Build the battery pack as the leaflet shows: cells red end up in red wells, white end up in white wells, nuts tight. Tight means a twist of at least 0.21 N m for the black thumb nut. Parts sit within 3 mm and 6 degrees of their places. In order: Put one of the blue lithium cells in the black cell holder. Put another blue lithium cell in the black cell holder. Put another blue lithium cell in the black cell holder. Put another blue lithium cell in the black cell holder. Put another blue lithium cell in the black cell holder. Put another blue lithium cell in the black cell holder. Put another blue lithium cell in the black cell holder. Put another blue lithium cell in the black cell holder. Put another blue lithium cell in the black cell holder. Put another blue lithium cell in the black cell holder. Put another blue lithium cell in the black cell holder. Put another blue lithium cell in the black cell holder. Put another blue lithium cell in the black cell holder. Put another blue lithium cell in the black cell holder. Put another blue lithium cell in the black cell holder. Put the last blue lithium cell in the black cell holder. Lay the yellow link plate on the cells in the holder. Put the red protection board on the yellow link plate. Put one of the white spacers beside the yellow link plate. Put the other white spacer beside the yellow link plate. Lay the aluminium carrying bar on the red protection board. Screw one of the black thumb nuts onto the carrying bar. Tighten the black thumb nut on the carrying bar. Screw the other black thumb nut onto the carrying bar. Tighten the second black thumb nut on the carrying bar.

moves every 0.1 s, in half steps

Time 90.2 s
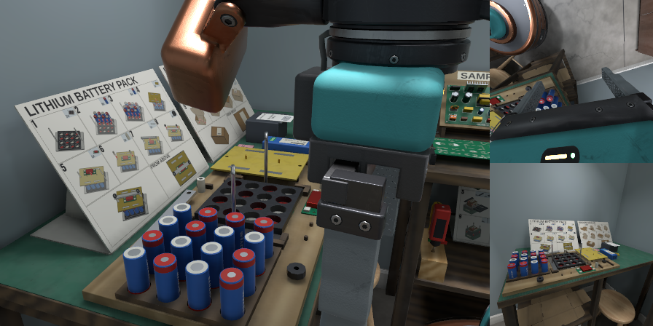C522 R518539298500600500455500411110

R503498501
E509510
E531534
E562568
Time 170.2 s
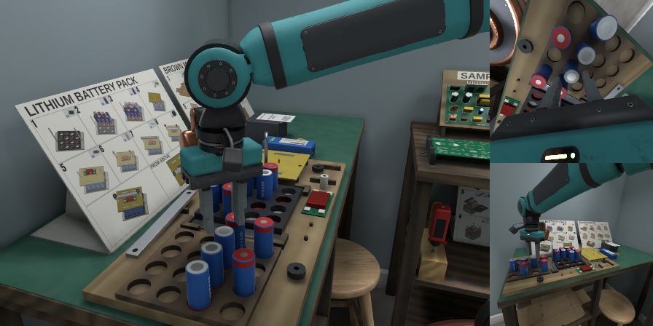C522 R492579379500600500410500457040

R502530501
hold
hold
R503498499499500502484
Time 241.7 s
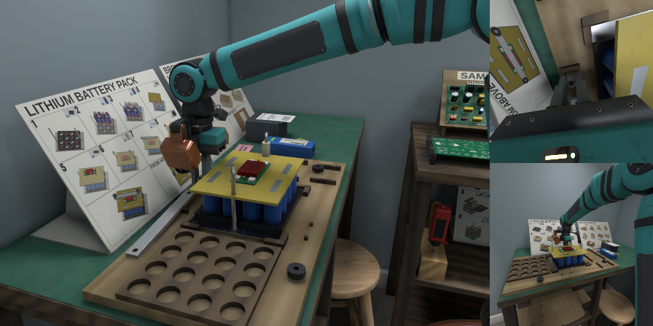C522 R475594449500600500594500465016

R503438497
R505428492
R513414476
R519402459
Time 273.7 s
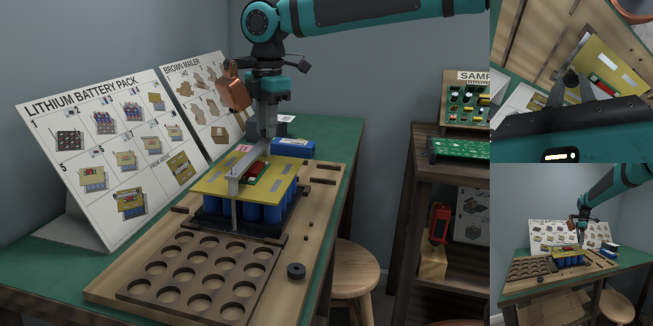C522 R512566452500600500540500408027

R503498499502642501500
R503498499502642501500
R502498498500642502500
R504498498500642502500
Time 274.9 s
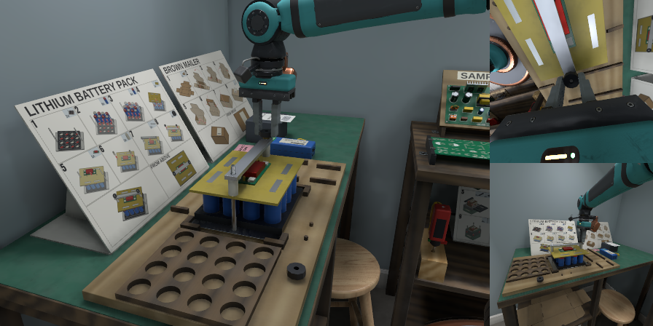C522 R512566452500600500414500551027

R501498497500642500500
R502498499500642500500
R501498499500642500500
R501498498500642500500
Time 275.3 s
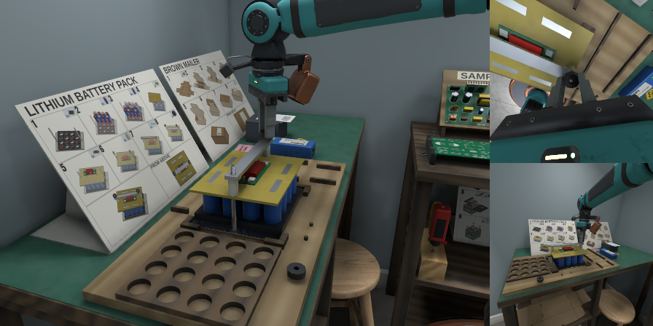C522 R512566452500600500480500598027

R503498499500632500500
R502498498500592500500
R502498498500548500500
hold
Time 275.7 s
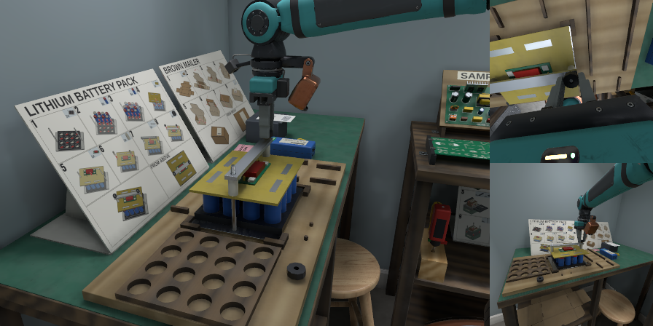C522 R512566452500600500530500596027

hold
hold
R502498499500500500510
R502498499500500500509
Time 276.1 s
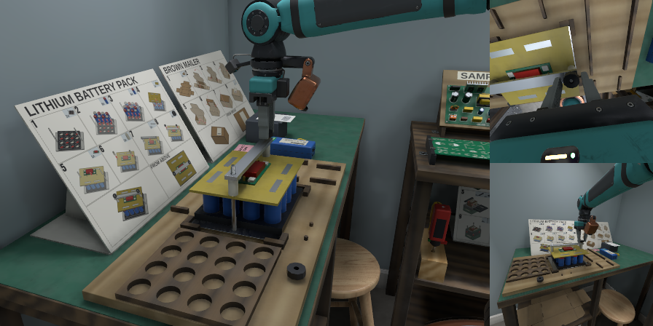C522 R512566452500600500530500595037

hold
R502498499500470500500
R502498499500426500500
R501498498500386500500
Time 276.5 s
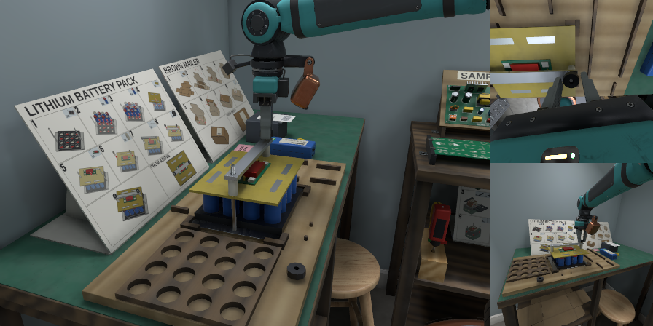C522 R512566452500600500507500600036

R502498498500366500500
R502498498500360500500
R502498500500358500500
R500498500502358501500
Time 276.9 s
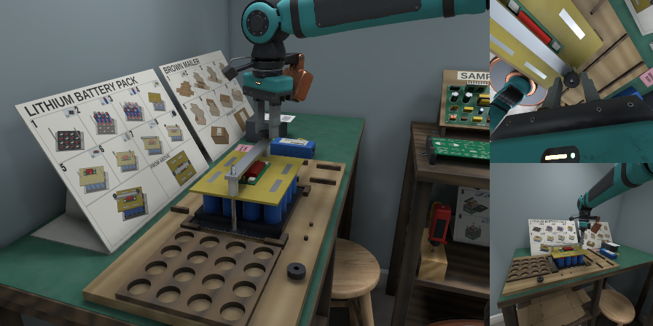C522 R512566452500600500440500580036

R501498498502358501500
R502496499501358502500
R502496499500358500500
R502498499500358500500
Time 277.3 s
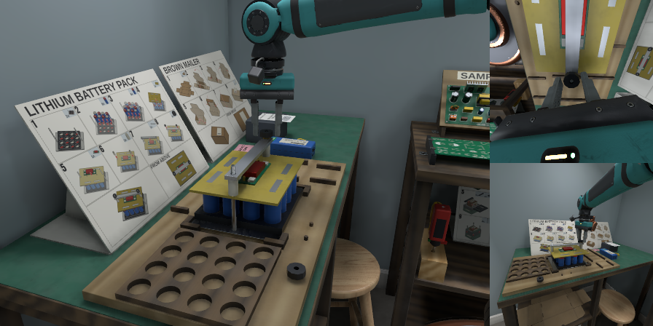C522 R512566452500600500400500498036

R502498498500358500500
R502498498500358500500
R503498499500358500500
R503498499500358500500
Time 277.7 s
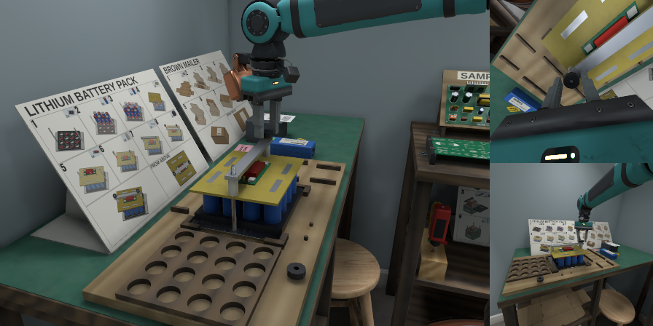C522 R512566452500600500434500425036

R501498499500356500500
R502498499500356500500
R502498499500358500500
R502498500500358500500
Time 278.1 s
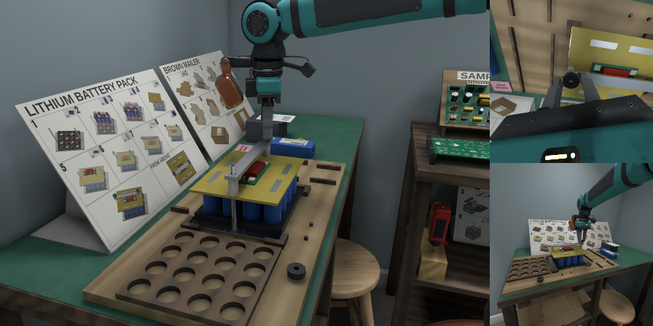C522 R512566452500600500512500401036

R502498500500358500500
R500498500500358500500
R500498500500358500500
R501498498500358500500
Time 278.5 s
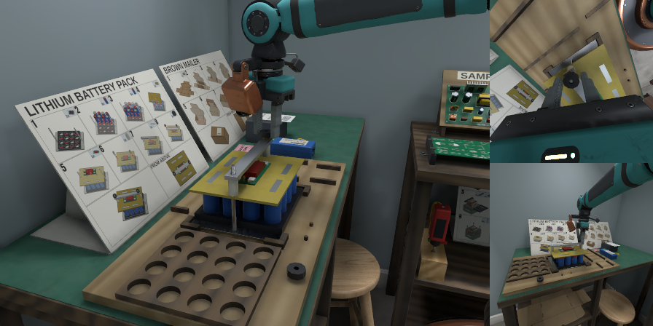C522 R512566452500600501575501434036

R502498499500358500500
R502498499500358500500
R502498499499358498500
R502498500500386498500
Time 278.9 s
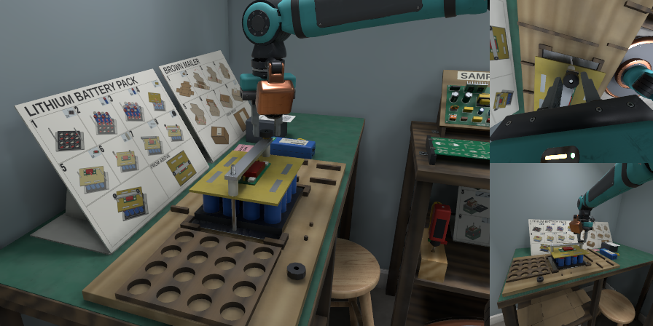C522 R512566452499600500599501512036

R502498498500432500500
R502496499500472500500
R503496499500492500481
hold
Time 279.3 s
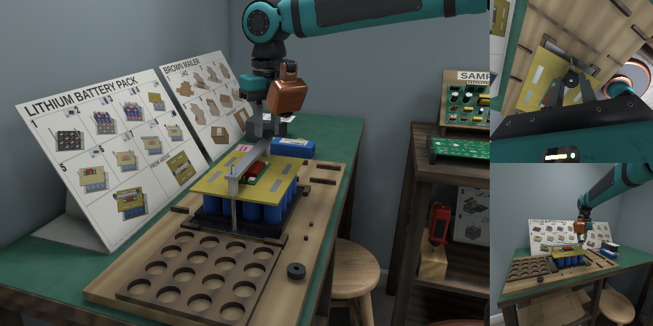C522 R512566452500600500591500541027

hold
hold
R503498499500502500500
R503498499500530500500
R503498499500574500500
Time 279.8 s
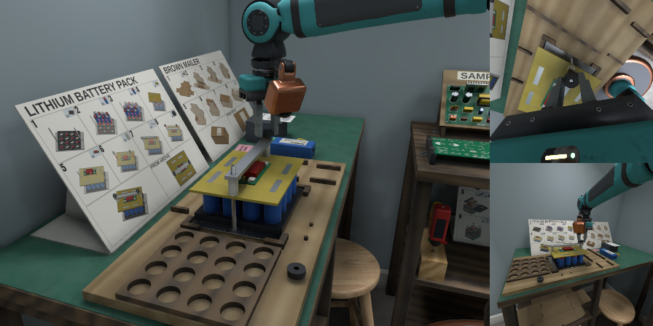C522 R512566452500600500594500533027

R503498499500614500500
R502498499500636500500
R502498500500642500500
R502498500500644500500
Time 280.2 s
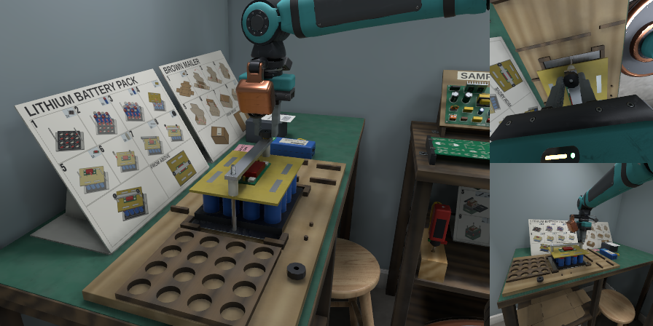C522 R512566452500600500595500468027

R502498499500644500500
R502498499500644500500
R503498500500642500500
R503498500500642500500
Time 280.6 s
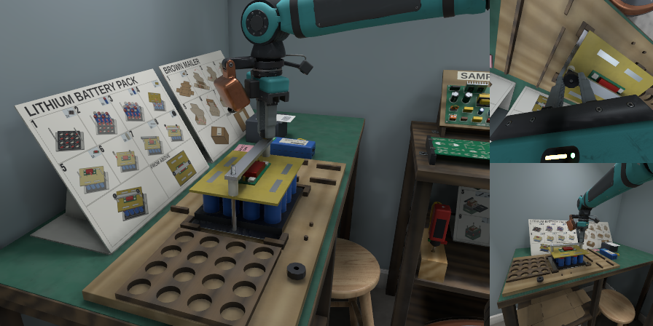C522 R512566452500600500530500405027

R503498499500642500500
R504498499500642500500
R504498498500642502500
R504498499500642502500
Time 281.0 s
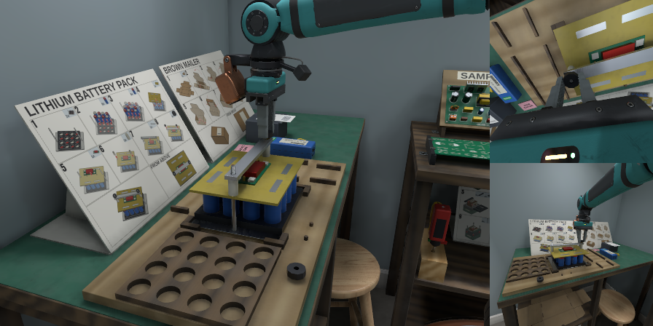C522 R512566452500600500449500414027

R504498498500644500500
R503498498500644500500
R503498497500642500500
R504498497500642500500
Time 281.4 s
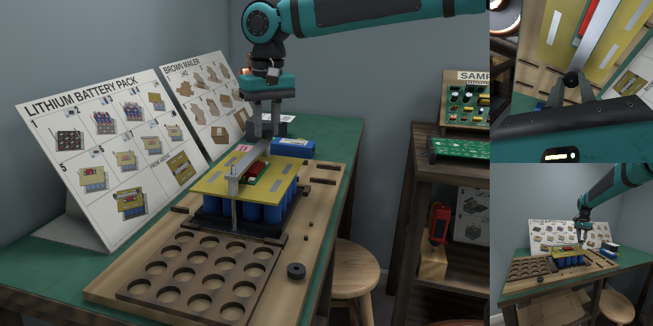C522 R512566452500600500402500480027

R503498499500642500500
R502500498500642500500
R502500498500642500500
R501500497500642500500
